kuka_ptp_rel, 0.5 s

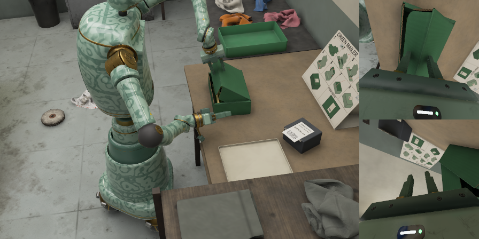R joints 44 61 -90 116 -48 -66 102, 484 -225 118, 97 26 -2, -22 76 -62, 30. L joints 120 12 -127 107 103 -65 23, 473 51 165, 29 2 -96, 96 3 29, 42. Torso joints 337. Base. Camera 311 -1563 1282, -2 75 -66, 100 -3 -6

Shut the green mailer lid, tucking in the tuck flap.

R: PTP_REL {A1 15.04, A2 1.30, A3 -5.17, A4 -20.58, A5 -23.33, A6 24.28, A7 0.99}
L: PTP_REL {A1 -8.38, A2 -3.36, A3 -2.93, A4 10.72, A5 -29.06, A6 -17.99, A7 36.01}
L: GRIP(44.3)
SET_torso({t1 -1.6})
